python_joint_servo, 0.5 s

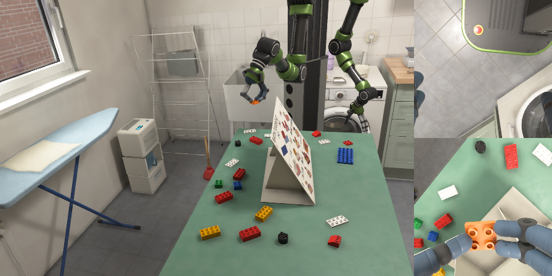R joints 63 6 123 -15 -88 -163, 255 -631 1145, 0 -6 -100, -9 99 -6, 21, tips 0 -19 129, 12 19 131, -12 19 131. L joints 0 -29 79 0 -87 0, 104 219 722, 4 0 -100, -100 0 -4, 126, tips 0 75 145, 12 -74 147, -12 -74 147. Torso joints 802. Base. Camera 1329 -1341 1627, -82 36 -44, 44 89 -11
right.servo_j([1.094, 0.108, 2.152, -0.267, -1.540, -2.843])
right.gripper.move(0.021)
right.move_thumb(0.000, -0.019, 0.129)
right.move_index(0.012, 0.019, 0.131)
right.move_middle(-0.012, 0.019, 0.131)
left.servo_j([-0.001, -0.509, 1.372, 0.003, -1.523, -0.005])
left.gripper.move(0.126)
left.move_thumb(0.000, 0.075, 0.145)
left.move_index(0.012, -0.074, 0.147)
left.move_middle(-0.012, -0.074, 0.147)
torso.move(0.802)
base.move(0.000, 0.000, 0.000)

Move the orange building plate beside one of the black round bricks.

right.servo_j([1.246, 0.045, 1.794, -0.299, -1.122, -2.730])
right.gripper.move(0.006)
right.move_thumb(0.000, -0.016, 0.128)
right.move_index(0.012, 0.016, 0.130)
right.move_middle(-0.012, 0.016, 0.130)
left.servo_j([-0.003, -0.509, 1.371, 0.003, -1.523, -0.004])
